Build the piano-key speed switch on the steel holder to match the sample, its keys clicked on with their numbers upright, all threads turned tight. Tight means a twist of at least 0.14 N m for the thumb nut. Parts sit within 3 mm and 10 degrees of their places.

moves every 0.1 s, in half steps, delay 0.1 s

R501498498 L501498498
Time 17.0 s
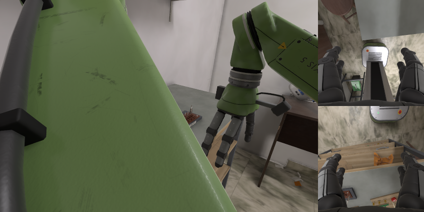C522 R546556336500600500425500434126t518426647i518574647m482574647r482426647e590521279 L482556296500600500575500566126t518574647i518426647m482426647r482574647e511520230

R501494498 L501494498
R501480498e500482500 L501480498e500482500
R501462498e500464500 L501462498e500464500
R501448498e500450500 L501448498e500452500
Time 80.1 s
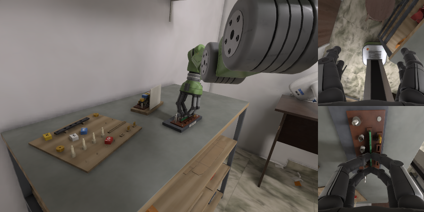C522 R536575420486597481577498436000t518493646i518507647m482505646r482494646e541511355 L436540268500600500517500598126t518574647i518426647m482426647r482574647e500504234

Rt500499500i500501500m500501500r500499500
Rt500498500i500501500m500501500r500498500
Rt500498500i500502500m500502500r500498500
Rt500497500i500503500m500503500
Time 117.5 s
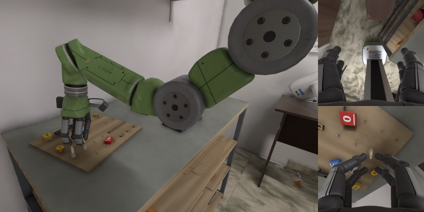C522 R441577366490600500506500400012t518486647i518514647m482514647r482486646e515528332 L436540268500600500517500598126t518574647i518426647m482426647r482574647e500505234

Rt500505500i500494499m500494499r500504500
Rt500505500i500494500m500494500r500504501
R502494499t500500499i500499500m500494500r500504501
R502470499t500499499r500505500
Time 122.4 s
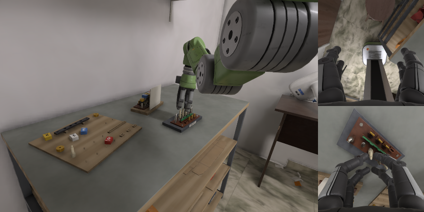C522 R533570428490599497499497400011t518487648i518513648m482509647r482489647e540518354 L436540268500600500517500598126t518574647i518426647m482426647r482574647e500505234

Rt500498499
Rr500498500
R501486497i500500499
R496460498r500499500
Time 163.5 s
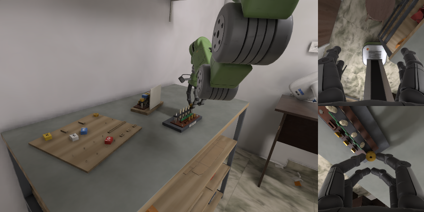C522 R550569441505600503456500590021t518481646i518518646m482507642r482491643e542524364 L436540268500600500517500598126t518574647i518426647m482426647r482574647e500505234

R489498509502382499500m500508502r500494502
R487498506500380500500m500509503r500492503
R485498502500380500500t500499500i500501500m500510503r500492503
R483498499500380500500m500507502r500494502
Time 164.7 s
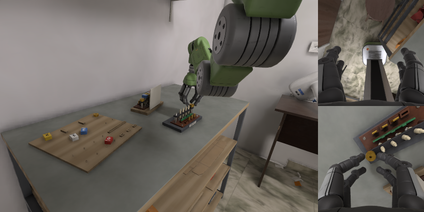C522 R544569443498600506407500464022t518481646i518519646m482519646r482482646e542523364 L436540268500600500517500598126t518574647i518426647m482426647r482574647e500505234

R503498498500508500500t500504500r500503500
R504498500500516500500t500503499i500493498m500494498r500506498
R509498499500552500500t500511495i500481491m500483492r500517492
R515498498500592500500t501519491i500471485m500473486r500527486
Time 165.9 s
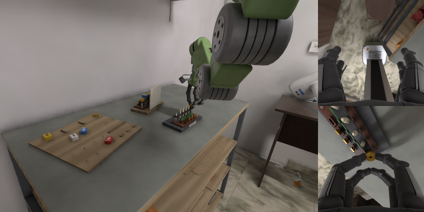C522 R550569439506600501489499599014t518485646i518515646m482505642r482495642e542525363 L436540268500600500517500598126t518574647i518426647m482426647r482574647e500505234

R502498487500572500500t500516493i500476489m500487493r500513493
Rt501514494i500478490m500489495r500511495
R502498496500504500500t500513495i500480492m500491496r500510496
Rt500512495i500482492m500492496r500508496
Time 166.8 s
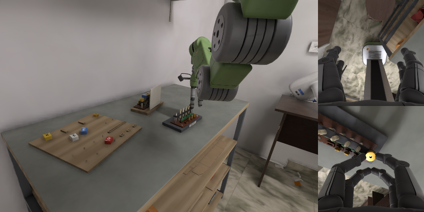C522 R550569438506600500513500599018t518483646i518517646m482507643r482493643e542525363 L436540268500600500517500598126t518574647i518426647m482426647r482574647e500505234

R499498514500386500500t500498500i500502500m500502500r500498500
R496498512500382500500t500498500i500503500m500502500r500498500
R491498512500380500500m500502500r500498500
R487498510500380500500m500507502r500494502
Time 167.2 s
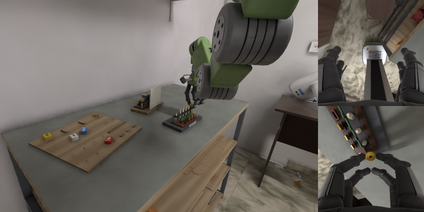C522 R549569441505600504438500578023t518480646i518519646m482509643r482491643e542524364 L436540268500600500517500598126t518574647i518426647m482426647r482574647e500505234

R487498506502380499500m500509502r500492502
R485498502502382499500m500509503r500492503
R483498499500382500500m500506502r500494502
R485496498500390500500m500504501r500496501
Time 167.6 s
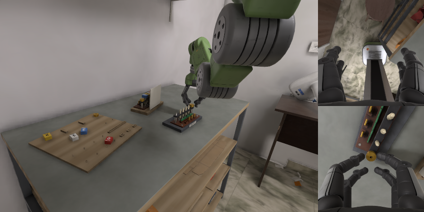C522 R546569443501600506400500505024t518480647i518520646m482517646r482483646e542523364 L436540268500600500517500598126t518574647i518426647m482426647r482574647e500505234

R492498495500428500500
R498500497501470502500r500498500
hold
hold
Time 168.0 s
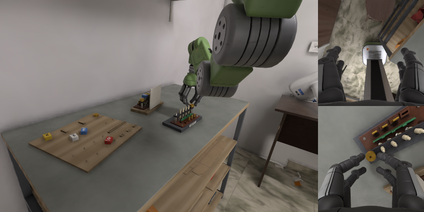C522 R544569443497600506407500463024t518480647i518520646m482520646r482480646e542523363 L436540268500600500517500598126t518574647i518426647m482426647r482574647e500505234

R503496498500504500500t500503500i500497500m500498500r500502500
R503496498500508500500t500505500i500495500m500496500r500504500
R503496498500510500500
R503498498500516500500t500501500i500499500m500499500r500500501
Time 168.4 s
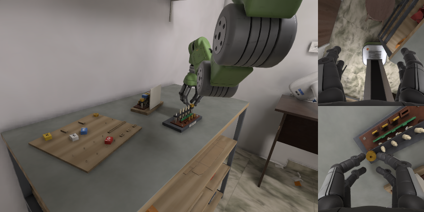C522 R544569443498600506406500467019t518483647i518518647m482517646r482483646e542523363 L436540268500600500517500598126t518574647i518426647m482426647r482574647e500505234

R509498499500552500500t500508497i500487495m500489496r500511496
R515498498500592500500t500516493i500476489m500478490r500522490
R519498496500612500500t500522489i500468483m500472485r500529484
R517496494500616500500i500471484m500481489r500519489
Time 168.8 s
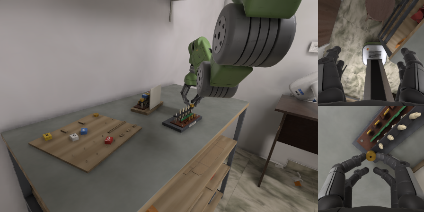C522 R547569443501600506402500521015t518485646i518516646m482505641r482494642e542524364 L436540268500600500517500598126t518574647i518426647m482426647r482574647e500505234

R517496490500618500500t500520491i500471486m500484492r500516492
R515496486500618500500i500472487m500485493r500515493
R512496486500618500500t501519491
R509498483501618502500t501518493i500473488m500487494r500514494
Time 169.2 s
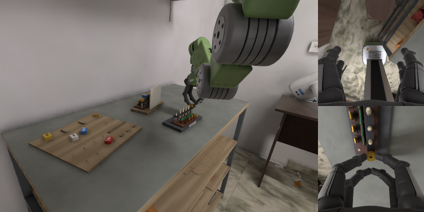C522 R550569441506600503450500587015t518485646i518516646m482505642r482494642e542525363 L436540268500600500517500598126t518574647i518426647m482426647r482574647e500505234

R506498482501618502500t501516494i500476490m500489495r500511495
R503498482500610500500t500514494i500479491m500492496r500509496
R502498487500572500500t500512495i500483493m500495498r500505498
Rt500509497i500488496m500499500r500501500
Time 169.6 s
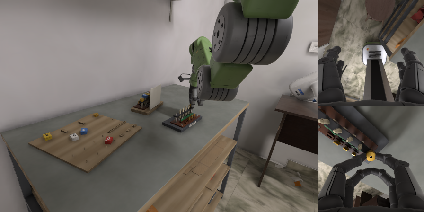C522 R550569438506600499519499598015t518485647i518516646m482506642r482494643e542525363 L436540268500600500517500598126t518574647i518426647m482426647r482574647e500505234

Rt500507498i500491497m500502501r500498501
Rt500505498i500493498m500504502r500496501
Rt500504498i500495498m500503501r500497501
R503498498500496500500t500501499i500498499m500499500r500501500
R503498501500486500500t500499500i500500499m500498499
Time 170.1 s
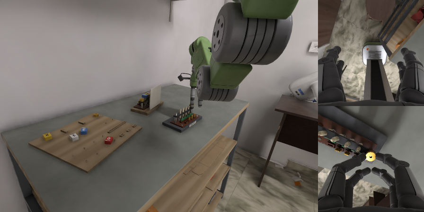C522 R550569438506600499520499598017t518483647i518517647m482509644r482491644e542525363 L436540268500600500517500598126t518574647i518426647m482426647r482574647e500505234

R501498506500448500500i500501500m500499499r500501499
R500498512500408500500t500499500i500502500m500501499r500499499
R498498513500386500500t500498500i500502500m500503500r500497500
R496498512500382500500t500497500i500504500m500504500r500496500
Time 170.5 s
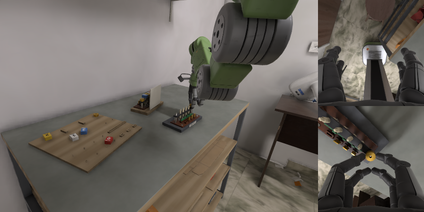C522 R550569440506600502476500597021t518482647i518518647m482508643r482492643e542525364 L436540268500600500517500598126t518574647i518426647m482426647r482574647e500505234

R491498512500380500500t500498500i500502500m500506501r500493501
R487498510500380500500m500508502r500492502
R485498507500380500500m500507503r500493503
R485498502500382500500m500506502r500495502
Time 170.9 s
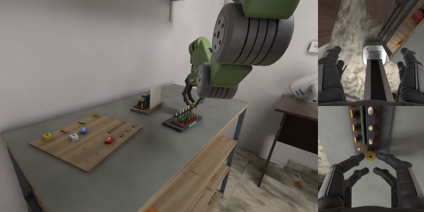C522 R547569443502600505407500536025t518479647i518521647m482516645r482483645e542523364 L436540268500600500517500598126t518574647i518426647m482426647r482574647e500505234

R486498499502380499500r500497502
R486498497503388501500m500502501r500498501
R491498496500428500500
R498498497500472500500r500499500
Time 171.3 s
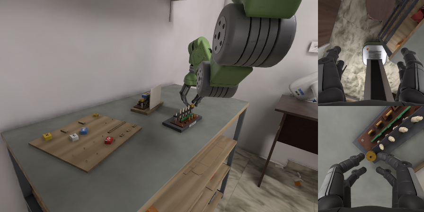C522 R544569443498600506405500468025t518479647i518521647m482520646r482480647e542523363 L436540268500600500517500598126t518574647i518426647m482426647r482574647e500505234

hold
hold
R501500497500504500500t500504500i500497500m500497500r500503500
R501500497500506500500t500506500i500495500m500495500r500505500
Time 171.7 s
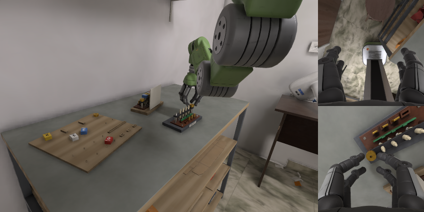C522 R544569443498600506407500463025t518479647i518521647m482520647r482480647e542523363 L436540268500600500517500598126t518574647i518426647m482426647r482574647e500505234

R503498498500508500500i500495500
R504498500500516500500t500506498i500491497m500491497r500509497
R509498499500552500500t500502499i500497500m500499500r500501500
R515498498500592500500
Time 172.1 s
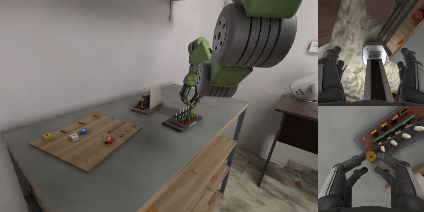C522 R545569443499600506402500480017t518484647i518517647m482512645r482488645e542523364 L436540268500600500517500598126t518574647i518426647m482426647r482574647e500505234

R519498496501614502500i500497500
R519498493501618502500t500503499
R517498490500618500500i500496499
R515498486500618500500i500495499
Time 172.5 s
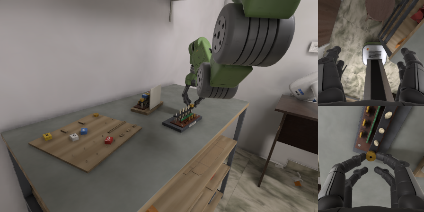C522 R548569442503600506413500550018t518483647i518517647m482515647r482485647e542524364 L436540268500600500517500598126t518574647i518426647m482426647r482574647e500505234

R511498484500618500500t500503499i500495498
R509498483500618500500t501504499
R506498482500618500500i500494498
R503498482501610502500
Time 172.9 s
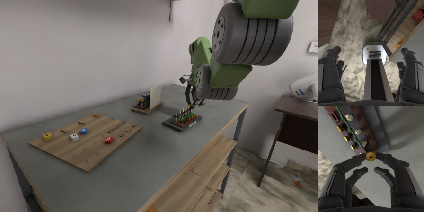C522 R550569439506600502479500598017t518483647i518517647m482515647r482485647e542525363 L436540268500600500517500598126t518574647i518426647m482426647r482574647e500505234

R502498487501572502500t500505498i500494498
hold
hold
R501498497500500500500t500506498i500493498
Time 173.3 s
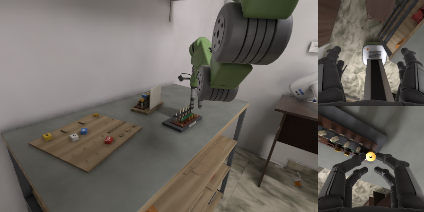C522 R550570438506600499521499598017t519484647i518516647m482515647r482485647e542526363 L436540268500600500517500598126t518574647i518426647m482426647r482574647e500505234

hold
Rt500503498i500496498m500503500r500497500
R502498499500496500500t500499498i500499498m500505500r500495500
R503498501500486500500i500500498m500505500
R501498506500448500500t500498499i500500498
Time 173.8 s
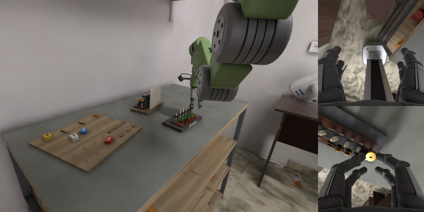C522 R550570438506600500514500599019t519482645i518517646m482519647r482481647e542525363 L436540268500600500517500598126t518574647i518426647m482426647r482574647e500505234

R502496511500408500500i500501499
R498498513500384500500t500499500i500502500
R494498513500380500500t500499501i500502501
R490498511500380500500t500499501i500502501
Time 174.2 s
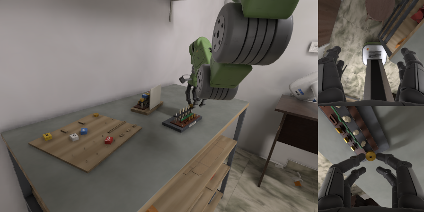C522 R549570441505600504438500578023t519481646i518519646m482520647r482480647e542524364 L436540268500600500517500598126t518574647i518426647m482426647r482574647e500505234

R489498509500382500500t500499501
R488498507500382500500
R486498504500382500500
R483498499500380500500
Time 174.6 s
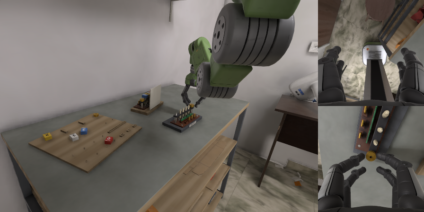C522 R546570443501600506400500505024t519480646i518520646m482520647r482480647e542523364 L436540268500600500517500598126t518574647i518426647m482426647r482574647e500505234

R484498496501388502500
R491498496501428502500
R498498497500472500500
hold
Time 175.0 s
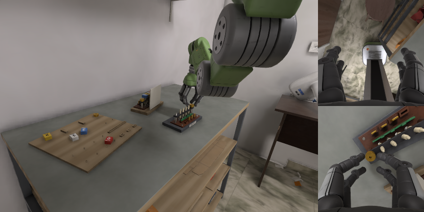C522 R544569443498600505407500463024t519480646i518520646m482520647r482480647e542522364 L436540268500600500517500598126t518574647i518426647m482426647r482574647e500505234

hold
R503498498500504500500t500502500i500498501m500497500r500503500
R503498498502506499500t500505500i500496501m500495500r500505500
R503498498503508501500m500495500
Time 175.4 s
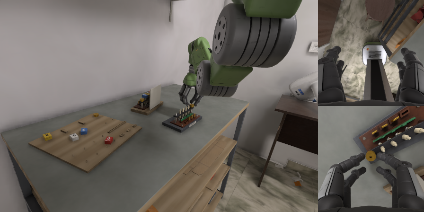C522 R544569443498600506406501465020t519482647i518519647m482517647r482483647e542523364 L436540268500600500517500598126t518574647i518426647m482426647r482574647e500505234

R503498498501516502500t500502499i500496498m500496498r500504498
R511498498498552501500t500510496i500484494m500485494r500515494
R516500500500592500500t500518492i500474487m500476488r500524488
R518498499500614500500t500521490i500470484m500474486r500526486
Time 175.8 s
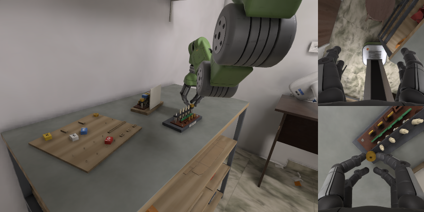C522 R546570443501600506400500510015t519485646i518516646m482506642r482495642e542523364 L436540268500600500517500598126t518574647i518426647m482426647r482574647e500505234

R517498494500618500500t500521490i500469484m500480489r500520489
R517498490500618500500t500519492i500472487m500483492r500517492
R516498488500618500500t500518492i500474488m500484492r500516492
R512498486500618500500t500517493i500475489m500485493r500515493
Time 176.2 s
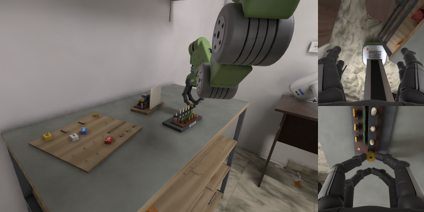C522 R549570441505600504433500574015t518485646i518516646m482505643r482495643e542524364 L436540268500600500517500598126t518574647i518426647m482426647r482574647e500505234

R510498482500618500500t500515494i500477490m500488494r500512494
R506498482501618502500t500513495i500480492m500490496r500510496
R504498484501610502500t500511496i500483494m500493497r500507497
R502498487500572500500t500510496i500486495m500495498r500505498
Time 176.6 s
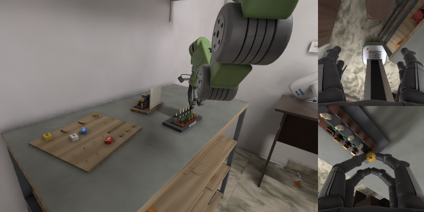C522 R550570438506600500509499600015t518484646i518516646m482506643r482494643e542525363 L436540268500600500517500598126t518574647i518426647m482426647r482574647e500505234

R503498493t500508497i500489496m500498499r500502499
Rt500506498i500492497m500501500r500499500
R503498498500500500500t500504498i500494498m500503501r500497501
Ri500495498m500503501r500497501
Rt500503499i500496499m500502501r500498501
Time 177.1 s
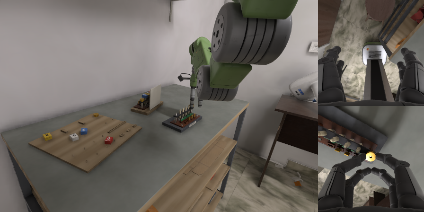C522 R550569438506600499521500598017t518484646i518516647m482508644r482492644e542525363 L436540268500600500517500598126t518574647i518426647m482426647r482574647e500505234

R502500499500496500500t500501500i500499500m500499500r500501500
R503498501500486500500t500500501i500501500
R501498506500446500500t500499500i500501500m500500499r500500499
R502500511500406500500t500499500i500502500m500502500r500498500
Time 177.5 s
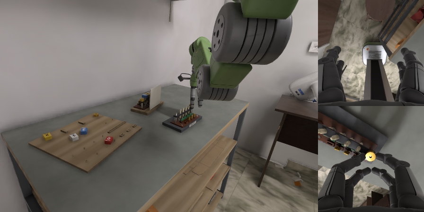C522 R550569439506600500496500600020t518482647i518518647m482508644r482492644e542525364 L436540268500600500517500598126t518574647i518426647m482426647r482574647e500505234

R498500513500386500500t500498499i500502500m500503500r500497500
R494498513500382500500t500497499i500503499m500504500r500496500
R490498511500382500500t500498500i500502500m500505501r500495501
R487496510501380502500i500501500m500507502r500493502
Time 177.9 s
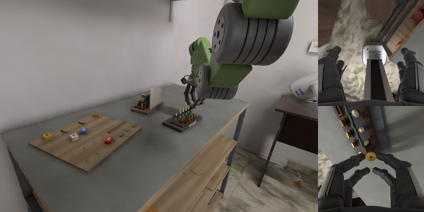C522 R549570442504600504430500572025t518479646i518520646m482512644r482488644e542524364 L436540268500600500517500598126t518574647i518426647m482426647r482574647e500505234

R485498507501380502500m500507502r500493502
R486498504502382499500m500506502r500494502
R486498499502380499500r500496501
R486498497500388500500
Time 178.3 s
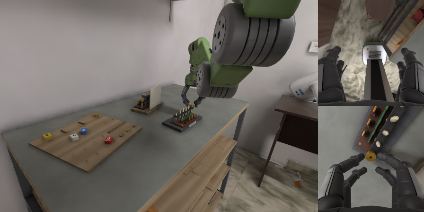C522 R545569443499600506401500484025t518479647i518520647m482519647r482481646e542523364 L436540268500600500517500598126t518574647i518426647m482426647r482574647e500505234

R491498496500428500500
R497498495500472500500m500501500r500499500
R501496497
hold
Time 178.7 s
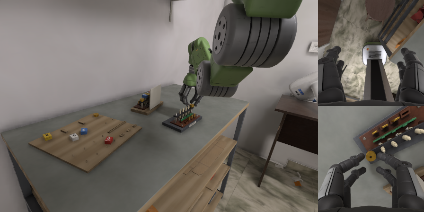C522 R544569443498600506407500463025t518479647i518520647m482520647r482480646e542523363 L436540268500600500517500598126t518574647i518426647m482426647r482574647e500505234

R502498499t500503500i500497500m500497500r500503500
R502498499500504500500t500506500i500495500m500495500r500505500
R503498498500506500500i500495500
R503498498501508502500t500504499i500495499m500495499r500505499
R503498498501516502500t500511495i500483493m500484493r500515493
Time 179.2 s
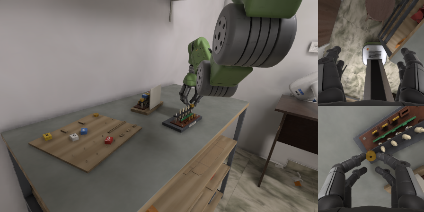C522 R544569443498600506406500466018t518484647i518517647m482516647r482485646e542523364 L436540268500600500517500598126t518574647i518426647m482426647r482574647e500505234

R509498499500552500500t500518491i500473487m500475488r500524488
R515498498500592500500t500515493i500477489m500482491r500518491
R519498496500614500500t500515494i500478491m500489496r500511496
R519496493500618500500t500513495i500480492m500491497r500509497
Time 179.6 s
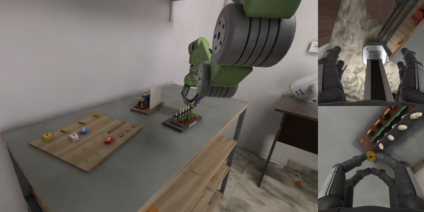C522 R546570443500600506400500510015t518485646i518516646m482505642r482494642e542524364 L436540268500600500517500598126t518574647i518426647m482426647r482574647e500505234

R517498490500618500500i500481492m500492497r500508497
R515498486500618500500t500511496i500483494m500494498r500506498
R511498484500618500500t500508497i500487495m500498499r500502499
R509498483500618500500t500506498i500490497m500501500r500499501
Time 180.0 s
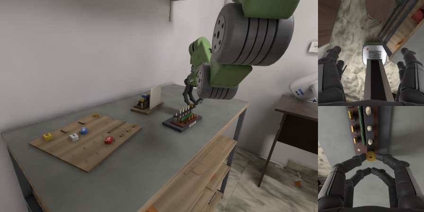C522 R550570441505600503450500587015t518485646i518516646m482506644r482494643e542525363 L436540268500600500517500598126t518574647i518426647m482426647r482574647e500505234

R506498482501616502500t500504499i500492498m500503501r500497501
R503498482501610502500i500494498m500504501r500496501
R502498487500572500500t501503499i500496499m500504502r500496502
Rm500504502r500496502
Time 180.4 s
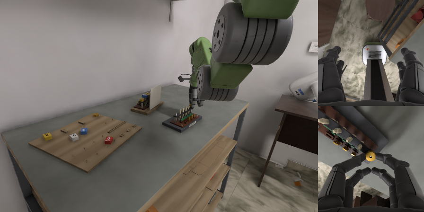C522 R550570438506600499519499598017t518484647i518516647m482510645r482490645e542525363 L436540268500600500517500598126t518574647i518426647m482426647r482574647e500505234

Ri500497499m500503501r500497501
Rt500503499m500503500r500497500
Rt500502499i500498499m500501500r500499500
R502498499500496500500t500501500i500499500
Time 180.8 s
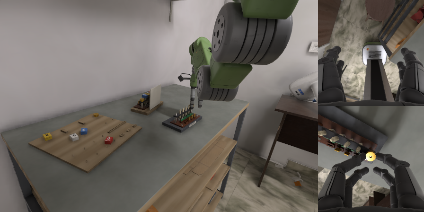C522 R550570438506600499521500598018t519483647i518517647m482513646r482487646e542525363 L436540268500600500517500598126t518574647i518426647m482426647r482574647e500505234

R502498499500486500500t500499500i500501500m500499500r500501500
R501498506500448500500t500499500i500501500m500501500r500499500
R500500512500408500500t500498500i500502500
R499500514500386500500t500497500i500503500m500503500r500497500
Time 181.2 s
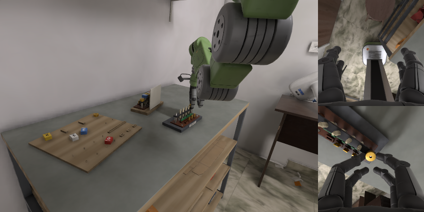C522 R550570440506600501476500597021t519481647i518518647m482513646r482486646e542525364 L436540268500600500517500598126t518574647i518426647m482426647r482574647e500505234

R497498514500380500500t500496500i500504500m500504500r500496500
R491498512500380500500i500502500m500504500r500496500
R487496510501380502500t500500499m500505501r500496501
R485498507501382502500r500497501
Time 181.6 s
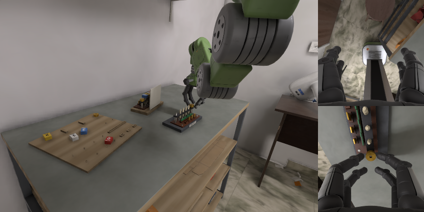C522 R548570442503600505416500555027t519478647i518521647m482517646r482482646e542524364 L436540268500600500517500598126t518574647i518426647m482426647r482574647e500505234

R485498502502382499500
R485498498502380499500r500498500
R486496497500388500500m500501500
R491498496500428500500r500499500
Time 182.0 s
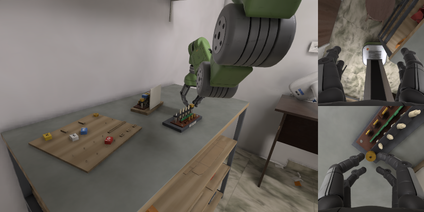C522 R544569443498600506405500468026t519479646i518521647m482520647r482480646e542523364 L436540268500600500517500598126t518574647i518426647m482426647r482574647e500505234

R498500497500472500500
R501498497
hold
Rt500502500i500496499m500497500r500502500
R503498498500504500500t500504500i500494499m500495500r500505500
